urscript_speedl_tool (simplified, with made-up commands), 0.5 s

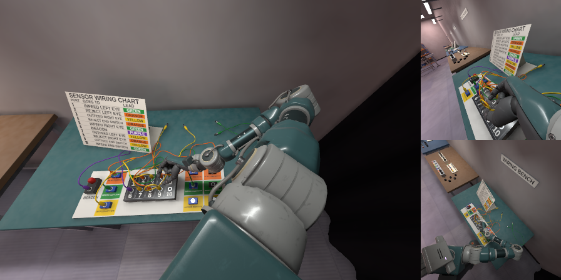R -190 540 195, -63 57 -53, -64 0 77, 12, tips 15 28 124, 15 66 126, 6 44 75, -10 40 66, -21 39 59. Base. Head -53 55. Camera 706, 0 82 57, 100 0 0

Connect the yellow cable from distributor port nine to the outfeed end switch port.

speedl(in_tool([0.020, 0.016, -0.041, 0.28, 0.02, -0.19]), a=5)
rq_move(223)
set_thumb([0.000, 0.000, 0.000])
set_index([0.000, 0.000, 0.000])
set_middle([0.000, 0.000, 0.000])
set_ring([0.000, 0.000, 0.000])
set_little([0.000, 0.000, 0.000])
set_base([0.000, 0.000, 0.000])
set_head([0.00, 0.00])
